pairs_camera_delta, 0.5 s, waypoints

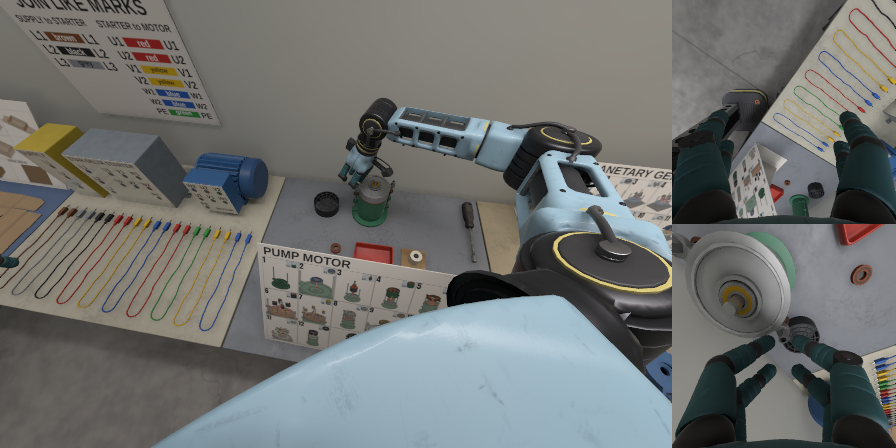R 52 -138 698, -18 40 90, -64 65 -42, 16, tips 18 -17 131, 19 16 131, -19 16 131, -19 -17 131. L -495 115 319, 0 54 84, -44 -76 49, 112, tips 19 66 131, 19 -66 131, -19 -66 131, -19 66 131. Base. Head -26 57. Camera 685, 0 -54 -84

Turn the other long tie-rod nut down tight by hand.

R: position x=-1 y=+15 z=-11 rotation rx=+0.1 ry=-38.7 rz=-60.0 grip=+1 thumb thumb_x=+0 thumb_y=+0 thumb_z=+0 index index_x=+0 index_y=-1 index_z=+0 middle middle_x=+0 middle_y=+0 middle_z=+0 ring ring_x=+0 ring_y=+0 ring_z=+0 | L: position x=+0 y=+0 z=+0 | base forward=+0 left=+0 turn_left=+0.0 | head pan=+0.1 tilt=+0.0
